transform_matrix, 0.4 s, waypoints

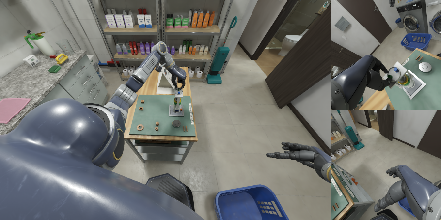R 436 -262 299, 17 57 -80, 79 -57 -23, 96, tips 15 -12 123, 21 106 124, 4 106 125, -13 107 122, -28 104 102. L 600 249 253, 2 -4 -100, -25 97 -5, 7, tips 15 -33 124, 15 -66 125, 7 -45 63, -10 -43 56, -22 -42 51. Head 32 53. Camera 103 33 728, 50 32 -80, 53 -85 -1
right matrix: 0.589 0.789 0.171 0.436 0.595 -0.568 0.569 -0.262 0.546 -0.233 -0.804 0.299; gripper: 0.096; thumb: 0.015 -0.012 0.123; index: 0.021 0.106 0.124; middle: 0.004 0.106 0.125; ring: -0.013 0.107 0.122; little: -0.028 0.104 0.102
left matrix: -0.968 -0.251 0.019 0.600 -0.252 0.967 -0.044 0.249 -0.007 -0.047 -0.999 0.253; gripper: 0.007; thumb: 0.015 -0.033 0.124; index: 0.015 -0.066 0.125; middle: 0.007 -0.045 0.063; ring: -0.010 -0.043 0.056; little: -0.022 -0.042 0.051
head: 0.558 0.929

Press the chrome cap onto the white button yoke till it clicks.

right matrix: 0.589 0.790 0.171 0.436 0.595 -0.567 0.569 -0.262 0.547 -0.233 -0.804 0.300
left matrix: -0.968 -0.252 0.020 0.600 -0.253 0.967 -0.043 0.249 -0.008 -0.047 -0.999 0.277; gripper: 0.011; thumb: 0.015 -0.028 0.125; middle: 0.007 -0.043 0.071; ring: -0.010 -0.041 0.063; little: -0.021 -0.040 0.056
